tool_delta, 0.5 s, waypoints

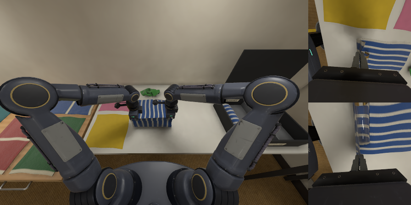R 91 571 366, 0 100 0, -1 0 100, 2. L -114 574 362, 0 100 0, -1 0 100, 3. Base. Head 0 49. Camera 687, 0 75 66, 100 0 0

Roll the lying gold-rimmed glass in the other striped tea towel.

R500546524500500500498 L500545521500500500503 B500500500 E499500
